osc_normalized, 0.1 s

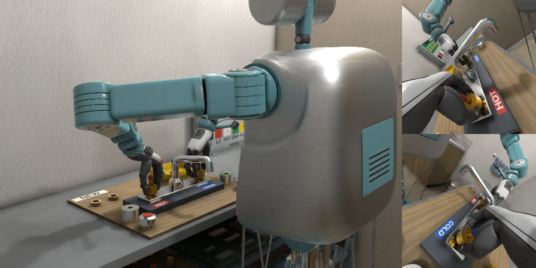R 440 -62 69, -1 -1 -100, -8 100 -1, 29, tips 13 25 124, 25 68 125, 6 69 125. L 446 143 69, 1 0 -100, -23 97 0, 29, tips 16 -24 124, 24 -69 125, 6 -68 125. Base. Camera -546 1053 546, 64 -73 -23, -75 -66 0

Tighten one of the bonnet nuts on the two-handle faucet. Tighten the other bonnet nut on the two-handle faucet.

[-0.005, -0.004, -0.006, 0.000, -0.011, -0.184, 0.70, 0.002, -0.016, 0.007, 0.000, 0.000, 0.000, 0.000, 0.000, 0.000, -0.004, -0.004, 0.000, -0.007, 0.007, -0.204, 0.70, 0.000, 0.000, 0.000, 0.000, 0.000, 0.000, 0.000, 0.000, 0.000, 0.000, 0.000, 0.000]
